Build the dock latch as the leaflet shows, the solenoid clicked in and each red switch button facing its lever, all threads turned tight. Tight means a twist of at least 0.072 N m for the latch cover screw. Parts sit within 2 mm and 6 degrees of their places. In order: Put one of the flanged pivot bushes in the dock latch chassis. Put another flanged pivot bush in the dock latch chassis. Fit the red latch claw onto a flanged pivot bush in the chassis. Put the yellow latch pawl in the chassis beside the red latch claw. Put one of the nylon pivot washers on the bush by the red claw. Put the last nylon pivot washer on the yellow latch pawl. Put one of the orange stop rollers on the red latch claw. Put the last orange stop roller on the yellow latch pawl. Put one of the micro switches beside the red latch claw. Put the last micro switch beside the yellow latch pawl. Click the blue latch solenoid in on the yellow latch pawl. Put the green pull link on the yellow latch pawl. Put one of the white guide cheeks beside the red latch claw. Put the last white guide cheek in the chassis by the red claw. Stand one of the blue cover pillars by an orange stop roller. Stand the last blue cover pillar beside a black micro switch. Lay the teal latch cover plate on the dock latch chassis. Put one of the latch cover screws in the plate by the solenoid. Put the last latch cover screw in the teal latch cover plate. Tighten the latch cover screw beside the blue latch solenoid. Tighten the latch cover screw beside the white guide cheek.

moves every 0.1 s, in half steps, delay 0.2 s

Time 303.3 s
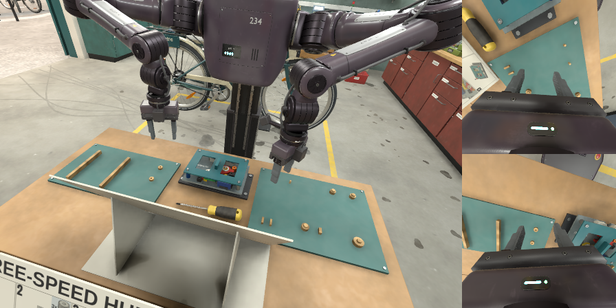C538 R448614413500600500600500510060e392520453 L550614373500600500564500577059e614511390

R405498511 L594500499500438500500
R416498508 L584500500501446498500
R431502507 L569502500501454498500
R450506506 L550506500498466499500
R467510505 L533510501498478499500
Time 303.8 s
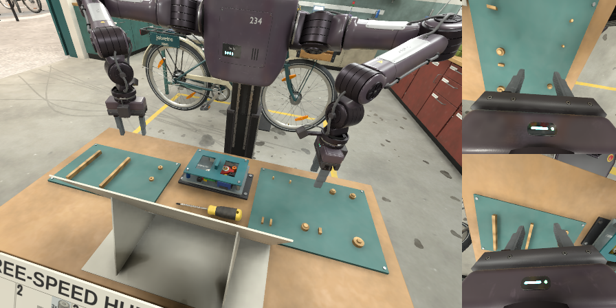C538 R422614416501600500600499509060e388525477 L576614373500600500509500600059e635520409

R485512502 L516510501501490498500
R498512501 L504510501
L499506502
hold
R501498502
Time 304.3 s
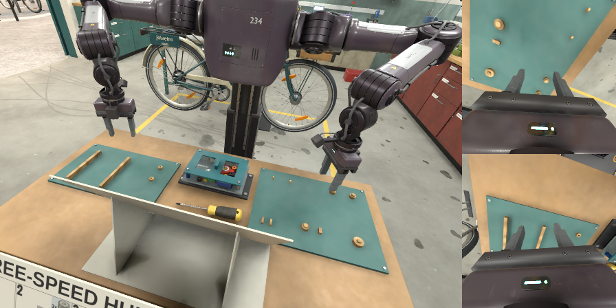C538 R414617417500600500600500510060e388527481 L584617373500600501490499600059e638524415

hold
hold
L500500500
hold
hold
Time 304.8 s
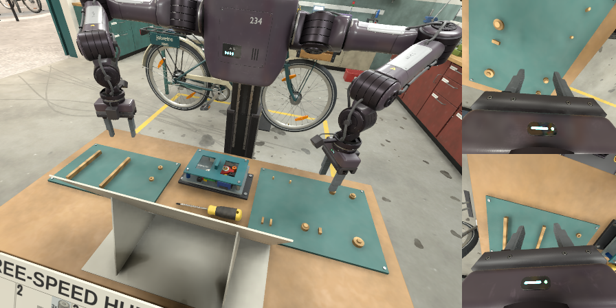C538 R414617417500600500600500509060e388527481 L584617373500600500491500600059e638524415

hold
hold
hold
hold
hold
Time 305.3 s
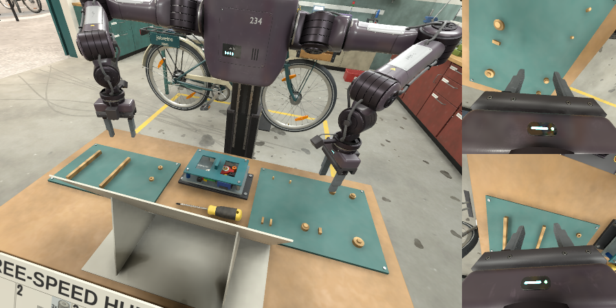C538 R414617417500600500600500509060e388527481 L584617373500600500491500600059e638524415

hold
hold
hold
hold
hold
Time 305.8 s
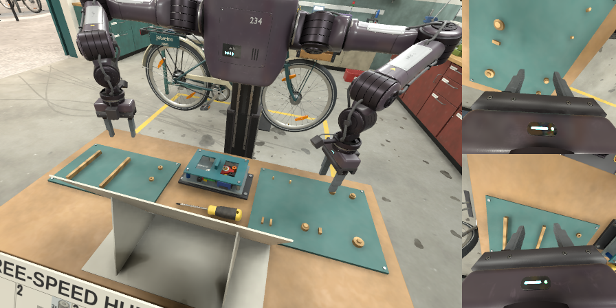C538 R414617417500600500600500509060e388527481 L584617373500600500491500600059e638524415

done
